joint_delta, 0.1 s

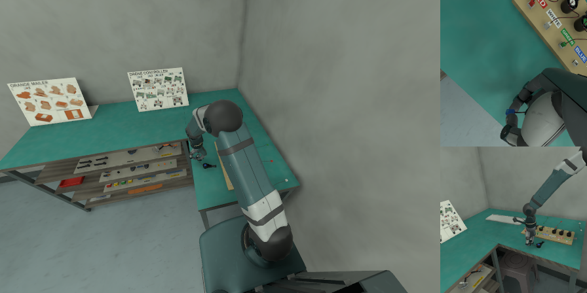R joints -17 41 98 43 104, 553 176 29, -7 59 -81, 1 -81 -59, 0, tips 17 36 106, 20 54 108, 6 44 63. Torso joints 618. Base. Head -14 49. Camera 16 154 746, 64 -16 -75, -25 -97 0

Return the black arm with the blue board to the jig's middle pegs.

R500481541431430500t501504498i501495497m500500500 B500500500
